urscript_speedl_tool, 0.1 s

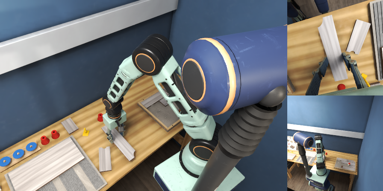R -103 925 590, 0 100 0, -76 0 -65, 56. Base. Camera 975, 3 72 69, 100 -4 0

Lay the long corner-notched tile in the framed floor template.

speedl(in_tool([0.006, -0.092, -0.163, -0.01, -0.01, -0.43]), a=5)
rq_move(171)
set_base([0.000, 0.000, 0.00])
